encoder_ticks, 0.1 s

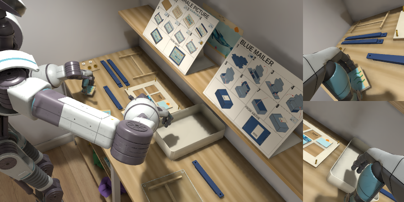R joints 102 60 -122 118 32 -51 85, 619 -263 132, 0 1 -100, 100 1 0, 76, tips 21 9 153, 34 106 155, 9 106 155. L joints 1 24 -17 131 -17 -100 68, 441 266 50, 1 0 -100, -66 -75 -1, 65, tips 22 -15 153, 33 -100 154, 9 -100 154. Torso joints 547. Base. Camera -12 -1177 1342, 39 62 -68, 87 -50 5
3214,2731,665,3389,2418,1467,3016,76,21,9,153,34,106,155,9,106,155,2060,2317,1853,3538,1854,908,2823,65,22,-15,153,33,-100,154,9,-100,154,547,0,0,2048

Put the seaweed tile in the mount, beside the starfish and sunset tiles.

3214,2731,665,3388,2418,1468,3016,76,21,9,153,34,107,155,9,106,155,2066,2320,1849,3537,1861,914,2813,50,23,-34,151,33,-92,154,9,-91,152,547,0,0,2048
